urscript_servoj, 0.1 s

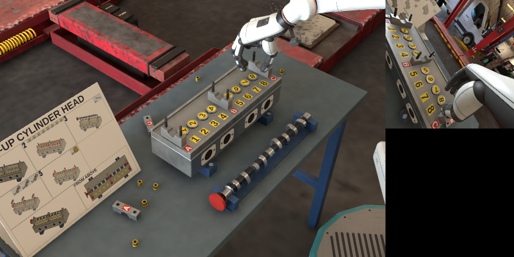R joints 29 3 109 1 35 -37, 584 -263 181, -2 -14 -99, 98 -19 1, 40, tips 22 35 177, 33 96 178, 9 97 178, -14 58 84, -31 57 76. Torso joints 416. Base. Camera 691 1104 1178, 5 -73 -68, -100 -7 0
servoj([0.5145, 0.0464, 1.9042, 0.0171, 0.6176, -0.6503])
rq_move(179)
set_thumb([0.022, 0.035, 0.177])
set_index([0.033, 0.096, 0.178])
set_middle([0.009, 0.097, 0.178])
set_ring([-0.014, 0.058, 0.084])
set_little([-0.031, 0.057, 0.076])
set_torso([0.416])
set_base([0.000, 0.000, 0.0000])

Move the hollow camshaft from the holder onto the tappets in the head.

servoj([0.5149, 0.0412, 1.8912, 0.0050, 0.6401, -0.6503])
rq_move(177)
set_thumb([0.022, 0.034, 0.177])
set_index([0.033, 0.097, 0.178])
set_middle([0.009, 0.098, 0.178])
set_ring([-0.014, 0.057, 0.090])
set_little([-0.030, 0.056, 0.082])
set_base([0.000, 0.000, 0.0001])
